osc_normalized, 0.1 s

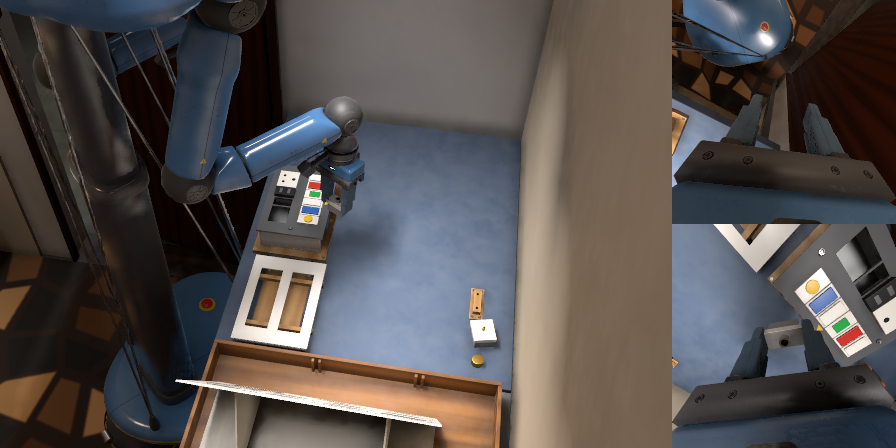R 259 -254 955, -9 -2 -100, -21 98 -1, 44. L 215 223 948, 0 0 -100, 36 93 0, 53. Base. Camera -441 -1192 2214, 39 53 -75, 80 -60 0

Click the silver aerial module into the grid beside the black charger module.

[-0.063, 0.109, 0.007, 0.004, -0.018, 0.136, 0.26, 0.000, 0.000, 0.000, 0.000, 0.000, 0.000, -0.12, 0.000, 0.000, 0.000]
